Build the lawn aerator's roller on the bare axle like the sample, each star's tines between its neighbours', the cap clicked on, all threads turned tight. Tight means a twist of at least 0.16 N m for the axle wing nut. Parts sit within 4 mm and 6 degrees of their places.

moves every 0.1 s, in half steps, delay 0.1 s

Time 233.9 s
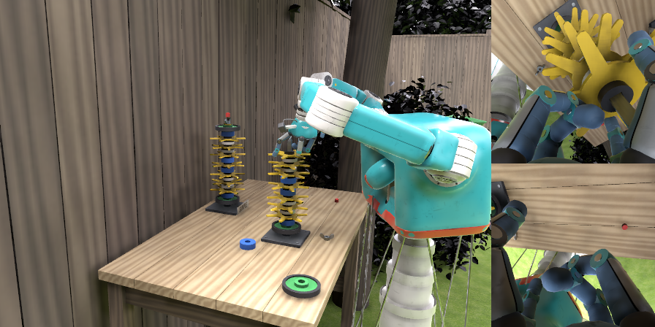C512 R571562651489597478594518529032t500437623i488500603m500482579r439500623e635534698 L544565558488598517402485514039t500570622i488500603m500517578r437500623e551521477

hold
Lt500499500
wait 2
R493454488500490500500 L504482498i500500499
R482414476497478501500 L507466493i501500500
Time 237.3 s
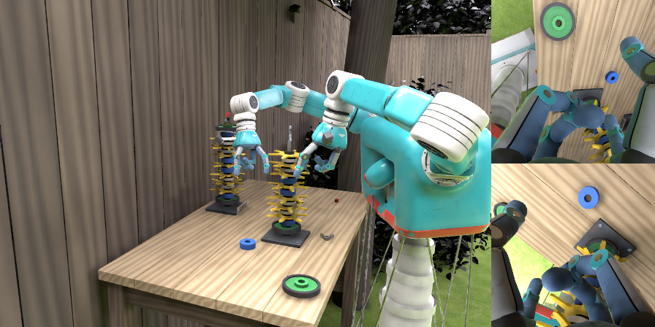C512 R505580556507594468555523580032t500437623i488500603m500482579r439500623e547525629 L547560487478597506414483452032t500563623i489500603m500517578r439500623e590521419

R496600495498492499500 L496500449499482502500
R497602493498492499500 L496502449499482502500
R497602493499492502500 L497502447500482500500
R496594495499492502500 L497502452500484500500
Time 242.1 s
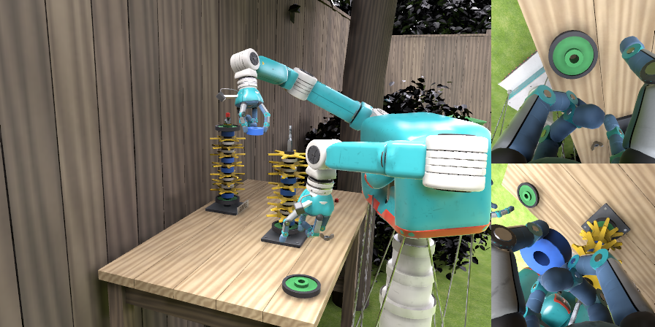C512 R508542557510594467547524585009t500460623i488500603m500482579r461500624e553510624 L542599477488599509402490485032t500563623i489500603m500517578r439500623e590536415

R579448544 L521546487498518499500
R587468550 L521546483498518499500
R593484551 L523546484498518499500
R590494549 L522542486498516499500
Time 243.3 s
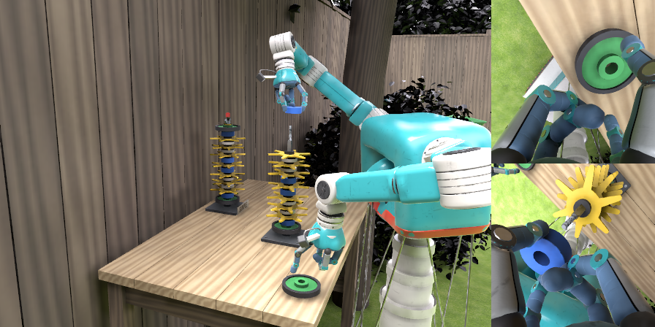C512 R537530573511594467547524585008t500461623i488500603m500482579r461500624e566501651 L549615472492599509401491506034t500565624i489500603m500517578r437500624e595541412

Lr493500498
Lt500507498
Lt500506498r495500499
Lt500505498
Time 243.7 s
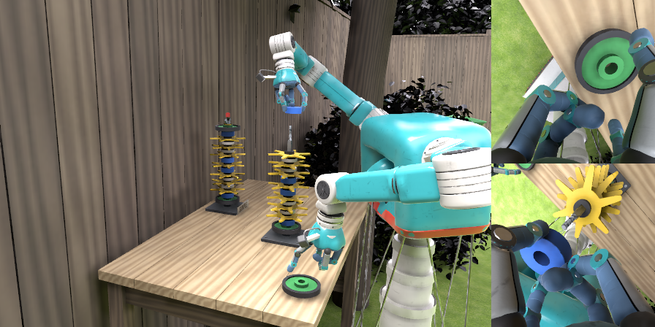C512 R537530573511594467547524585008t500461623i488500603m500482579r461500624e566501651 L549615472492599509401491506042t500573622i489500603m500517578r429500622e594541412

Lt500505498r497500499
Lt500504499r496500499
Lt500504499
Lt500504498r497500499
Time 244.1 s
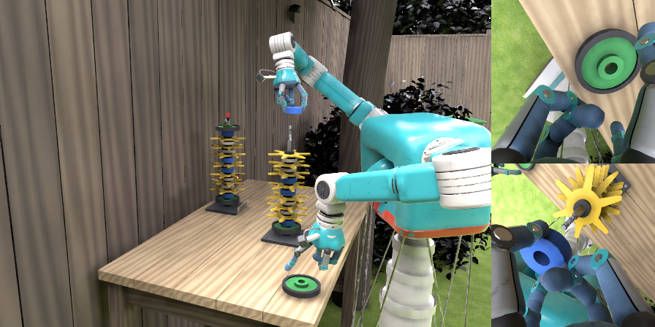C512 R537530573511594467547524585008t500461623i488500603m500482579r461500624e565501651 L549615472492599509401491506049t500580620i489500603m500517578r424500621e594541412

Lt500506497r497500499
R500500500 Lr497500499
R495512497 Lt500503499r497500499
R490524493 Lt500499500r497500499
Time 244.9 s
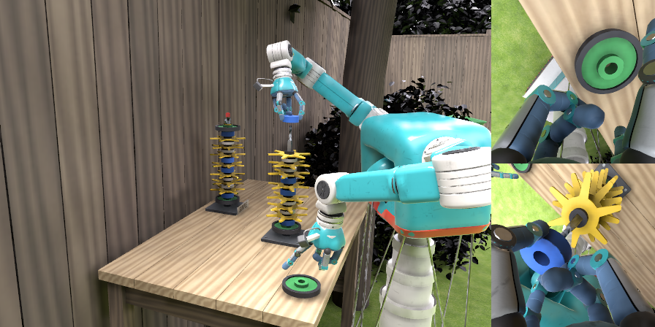C512 R535538572511594467547524585008t500461623i488500603m500482579r461500624e564502651 L549615472492599509401491506054t500585618i489500603m500517578r418500618e594541412

R502532501
R502534501 Lt500499500
R502538501
R501542498 L500502500
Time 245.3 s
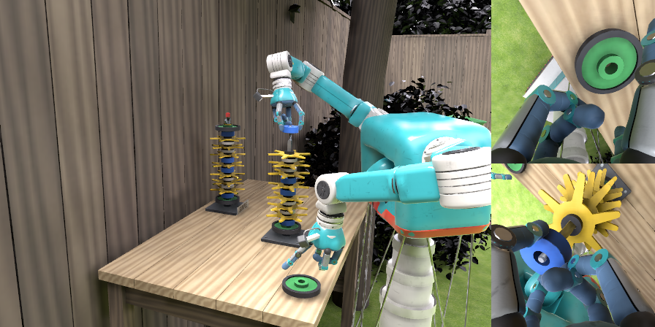C512 R535546572511594467547524585008t500461623i488500603m500482579r461500624e563506653 L549615472492599509401491506054t500585617i489500603m500517578r418500618e594541412

R503548499 L499534502t500501499
R503550499 L498564503
R500542500 L499570502e477534509
R500530500 L502556501t500501500
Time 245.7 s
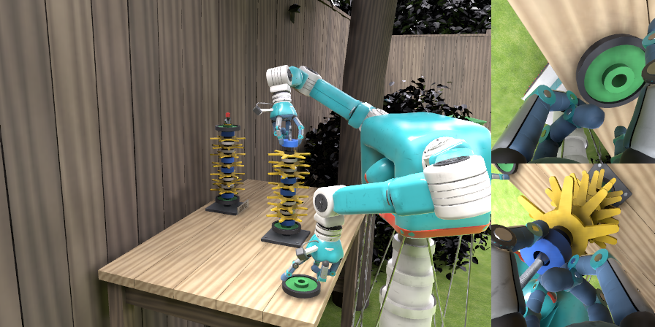C512 R535557572511594467547524585008t500461623i488500603m500482579r461500624e561510655 L548625473492599509401492506054t500585617i489500603m500517578r418500618e592545412

R503514499 L502530501
R503502499
Lt500499501
Rt500497501i500500501
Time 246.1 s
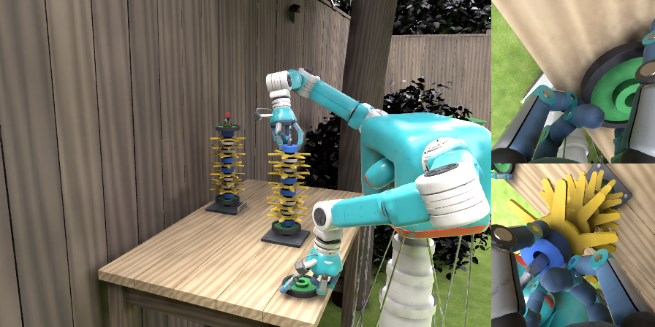C512 R535560572511594467547524585008t500461623i488500603m500482579r461500624e560512655 L548631473492599509401491506055t500586617i489500603m500517578r418500618e590549413

Rt500488500r490500500
Rt500483499r489500500 Lt500499500
Rt500483498
Rt500486498i501500501r489500499
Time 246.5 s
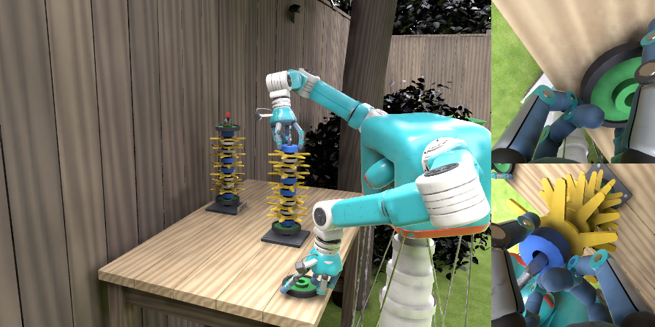C512 R535560572511594467547524585021t500448623i488500603m500482579r454500624e560512655 L548631473492599509401491506054t500585617i489500603m500517578r418500618e590549413

Rt500494500i502500502r490500499 Lt500501499
Ri502500503r492500500
Rt500499501i503500503
Rt500498501i503500504r496500500 Lt500501500
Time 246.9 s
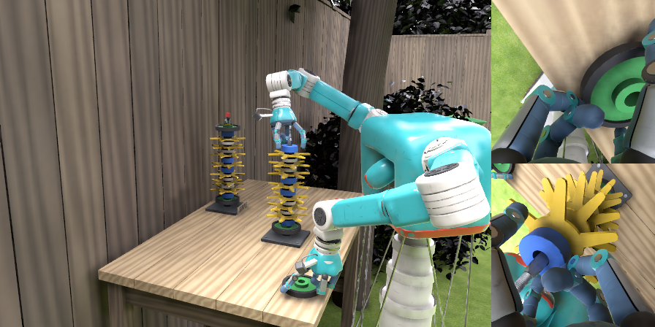C512 R535560572511594467547524585030t500439622i488500603m500482579r443500624e560512655 L548631473492599509401491506055t500585617i489500603m500517578r418500618e590549413

Ri503500504r496500500
Rr497500500
Ri503500504 Lt500499501
hold
Ri503500504
Lt500496502r506500503
Lt500496502r505500503
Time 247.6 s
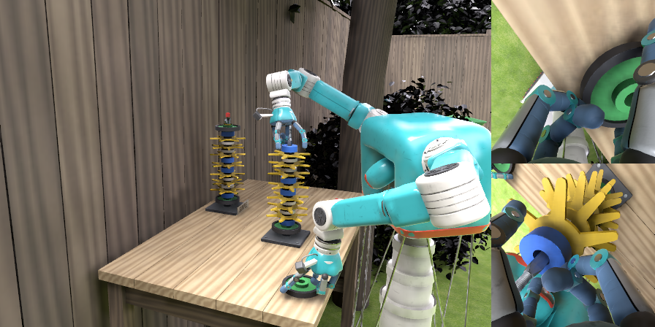C512 R535560572511594467547524585032t500437623i488500603m500482579r439500624e560512655 L548631473492599509401491506054t500585617i489500603m500517578r418500618e590549413

Lt500495502r508500504
Lt500493503r506500503
Lt500492503
Lt500491503r504500501
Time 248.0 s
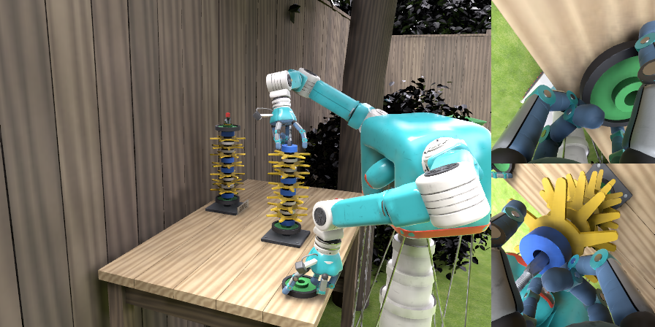C512 R535560572511594467547524585032t500437623i488500603m500482579r439500624e560512655 L548631473492599509401491506048t500579620i489500603m500517578r424500622e590549413

Lt500491502
Lt500491502
Lt500489502
Ri502500503 Lt500488503
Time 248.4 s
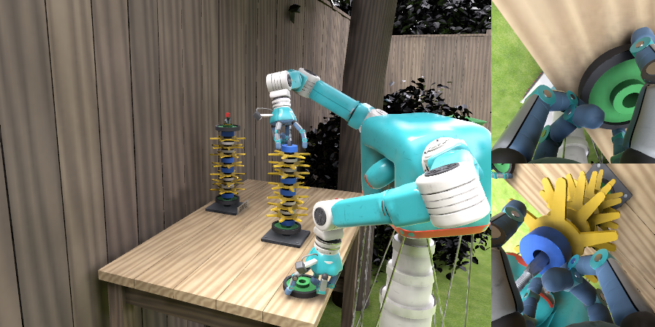C512 R535560572511594467547524585032t500437623i488500603m500482579r439500624e560512655 L548631473492599509401491506042t500572622i489500603m500517578r422500620e590549413

Lt500490503
Lt500493504
hold
R501496503t500511500i518500512m500510519r502500499e504492501 L502492501
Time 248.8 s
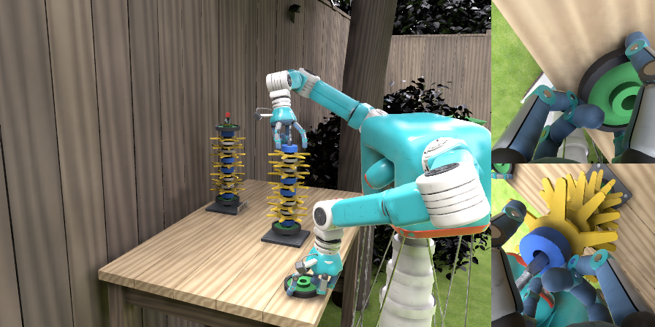C512 R535560572511594467547524585032t500437623i488500603m500482579r439500624e560512655 L548631473492599509401491506038t500569623i489500603m500517578r419500619e590549413

R495474521t500520501i542500520m500548545r510500500 L502464501
R487454544t500519500r510500499 L499432502
R482456572500502500500t500515500m500541527r511500500 L500416510500502500500
R479472592502506501500t500511500r511500500 L501416520500504500500
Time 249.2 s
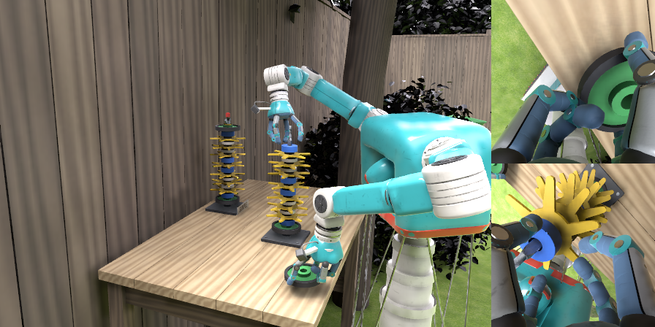C512 R533554579511594467547524585049t500455623i522500622m500517620r448500623e563510658 L548621473492599509401491506037t500568624i489500603m500517578r419500619e592545413

R486494602504518501500t500512500r512500500 L501420530500504500500
R496510601504528501500t500505500r512500500 L500424536500504500500
R503520599506532502500t500506500r512500500 L502424540500504500500
R507524597506534502500t500502500i499500500m500499500r502500500e562510559 L501426542500504500500
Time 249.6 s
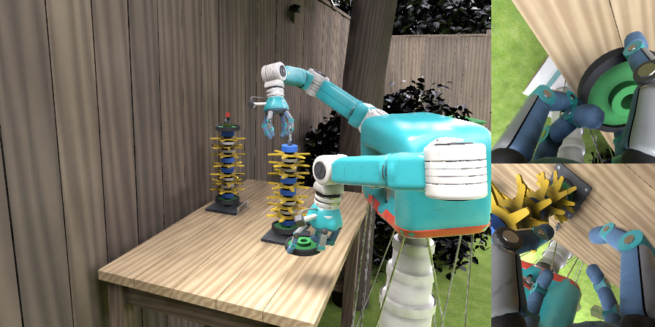C512 R530554601505595469560522577051t500466623i530500623m500530623r460500623e572512671 L548604480492599509401491510037t500568624i489500603m500517578r419500619e590539414

R508526595507536500500t500507498i492500498m500492498r506500499e563510553 L499426540500504500500e472472520
R507526592507536500500t500502500i501500500m500500501r504500500 L500426539500504500500
R508526595507536500500t500505499i495500499m500495499r508500499 L502426540500506500500
R508526595508536498500t500499501i504500501m500504501r504500500 L501426542501506498500
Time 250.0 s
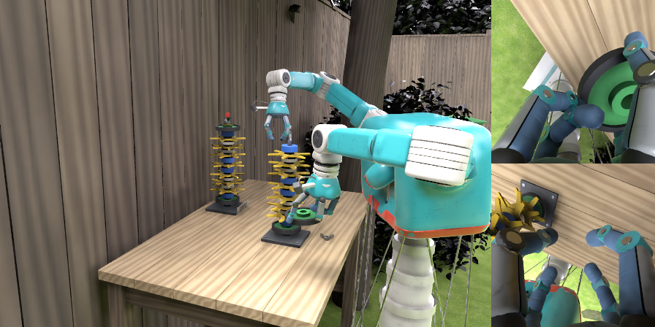C512 R531560622497596473578519559043t500471623i527500623m500527623r467500623e586515684 L548588489492599509401491513037t500568624i489500603m500517578r419500619e585533418

R506528594507536497500 L501424542500504500500
R503528592506536499500 L502426540500504500500
R499528587507536497500 L502426540500504500500
R496530580507536497500t500499500 L499426540500504500500
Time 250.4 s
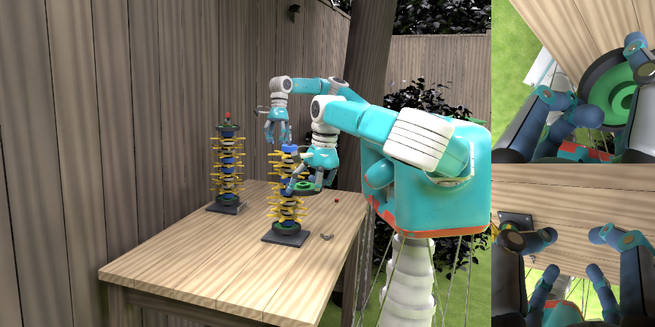C512 R532567644491597479592516535046t500470623i529500623m500530623r470500623e598520691 L548572498493599509402491517037t500568624i489500603m500517578r419500619e578527424

R489534573507536497500i501500500 L499426540500506500500e475464536
R483534564507536497500 L502426540
R477538555505536496500 L501426542502504501500
R470542547505536496500 L500428543502506501500
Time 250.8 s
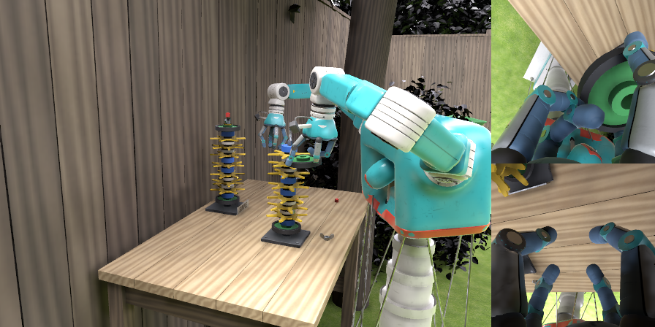C512 R529575659489599487599512509047t500470623i530500623m500530623r470500623e602523694 L548556507493599510402491520037t500568624i489500603m500517578r419500619e572520433

R461544536505536496500 L500430546500506500500
R456546528506538495500e457500485 L502432550500506500500
R451548522506538495500 L501438556500506500500
R447548514503536495500 L500442560500506500500
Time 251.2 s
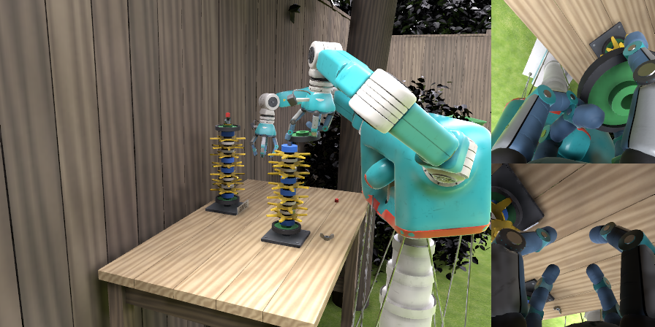C512 R520586667491599493598508481047t500470623i530500623m500530623r470500623e596524692 L548542518494599510403491525037t500568624i489500603m500517578r419500619e567513444

R445552513503536495500 L501448566500508500500
R445552513503536495500 L502454572500508500500
R445550513503536495500 L503464574502508501500
R445550513502536494500 L501470576502510501500
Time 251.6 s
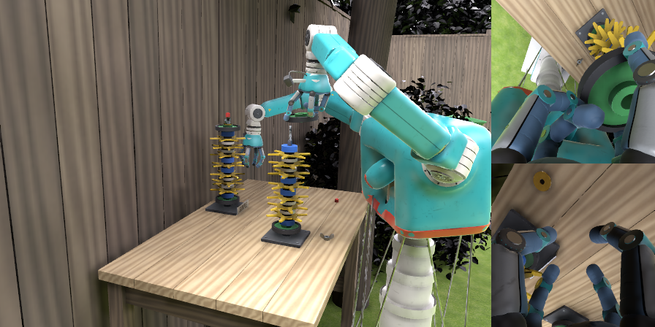C512 R508598671494600498589504455047t500470623i530500623m500530623r470500623e582527687 L548531533495599510405492530037t500568624i489500603m500517578r419500619e563506459

R445550513502536494500 L502478579500510500500
R445550513501536496500 L502486582500508500500
R445550513501536496500 L501492583502510501500
R448546513502534494500 L501498576502510501500
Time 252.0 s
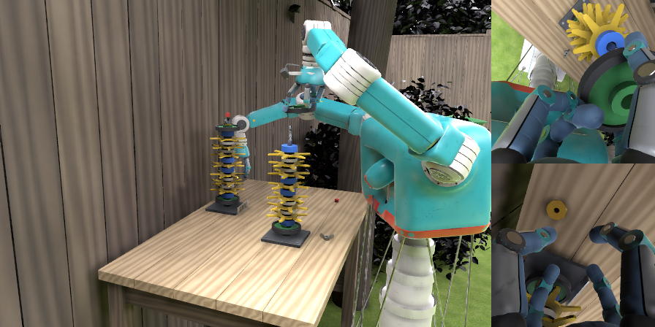C512 R495610674498600499574501432047t500470623i530500623m500530623r470500623e568535678 L548527551496599511407492537037t500568624i489500603m500517578r419500619e560502476

R468526507502520497500 L503500546
L503498514
R502494501
hold
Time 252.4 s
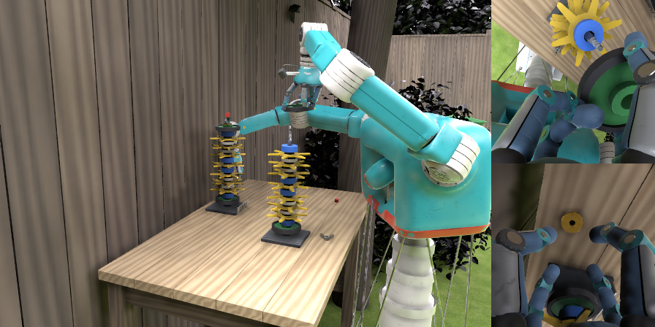C512 R490615675501600500565500424047t500470623i530500623m500530623r470500623e560543670 L548528559496599511409491540037t500568624i489500603m500517578r419500619e560502486

L498500496
L477516477
L459532460
L468536469
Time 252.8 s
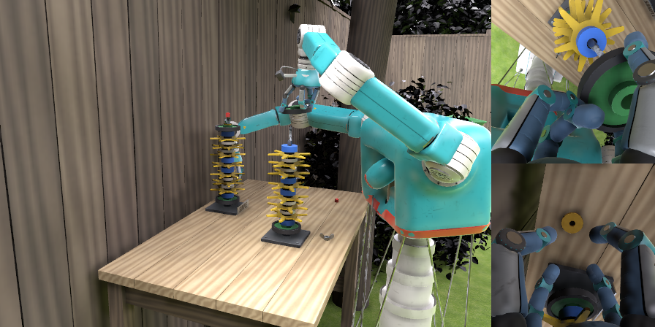C512 R490615675501600500565500424047t500470623i530500623m500530623r470500623e560543670 L545530556495599511409491540037t500568624i489500603m500517578r419500619e559503484

L490530490
L502528501
L503530499
L501534498
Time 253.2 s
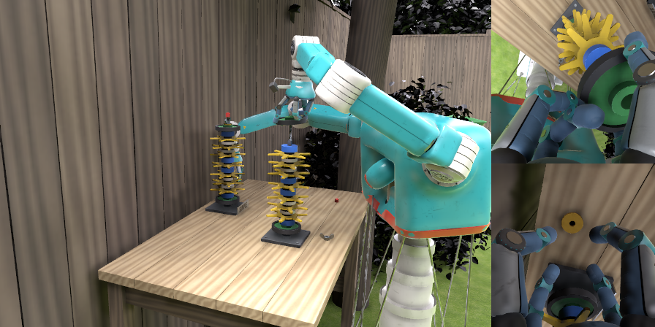C512 R490615675500600500565500424047t500470623i530500623m500530623r470500623e560543670 L542538553495599511409491540037t500568624i489500603m500517578r419500619e557507480

L502536501e494512491
L503536502
R502502501 L503538499
R501534506 L501530498
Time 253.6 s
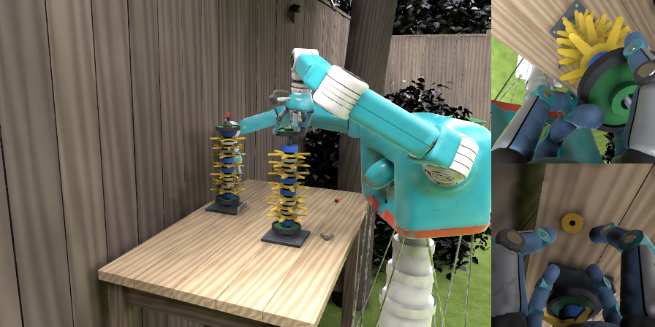C512 R490615675500600500565500424047t500470623i530500623m500530623r470500623e560543670 L542547553495599511409491540037t500568624i489500603m500517578r419500619e555510478

R502566508499500502500 L502520501
R502572508 L502520501
R501558503 L503522499
R501532498 L503512499
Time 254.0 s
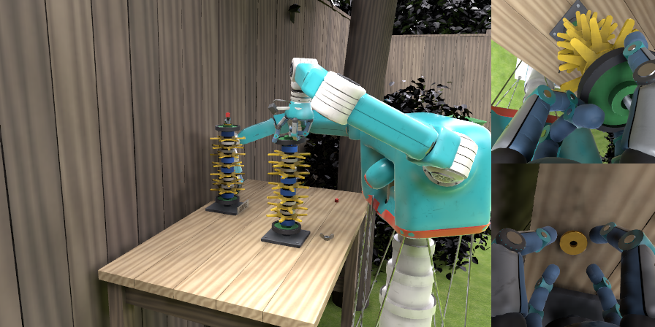C512 R490629677500600500565500424047t500470623i530500623m500530623r470500623e558550669 L542553553496599511409491540037t500568624i489500603m500517578r419500619e554514477

L503502499
hold
hold
Lt500503500r499500499
Lt500508497r498500499
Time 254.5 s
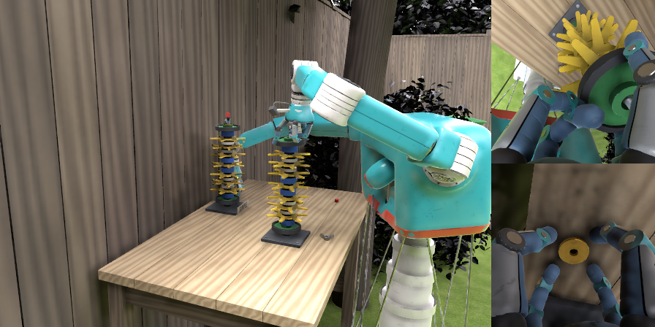C512 R490631677500600500565500424047t500470623i530500623m500530623r470500623e558553668 L542554553495599512409491540037t500568624i489500603m500517578r419500619e553514476

Lt500511495r497500499
Lt500515492
Lt500508496r500500501
Lr502500501
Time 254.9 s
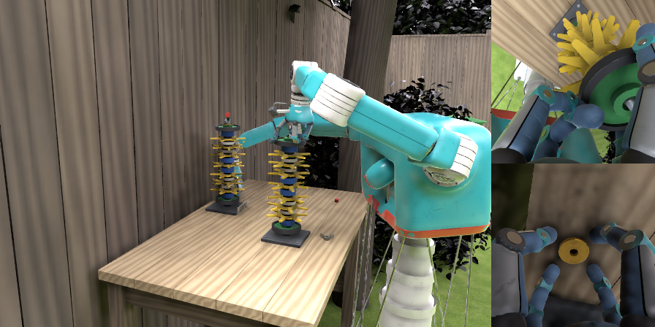C512 R490631677500600500565500424047t500470623i530500623m500530623r470500623e558553668 L542554553495599512409491540049t500580620i489500603m500517578r416500617e553514476

Lt500502499
Lr501500500
Lr502500500
Lr502500501
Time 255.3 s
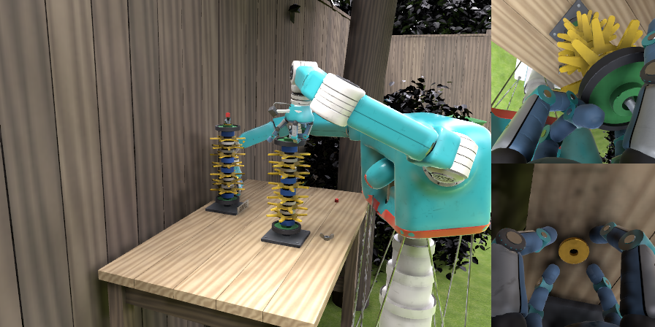C512 R490631677500600500565500424047t500470623i530500623m500530623r470500623e558553668 L542554553496599511409491540055t500586617i489500603m500517578r417500618e553514476

Rt500500499
hold
Rt500504500i496500500m500496500r504500500
Ri495500500m500495500 Lr502500502
Ri495500500r504500500
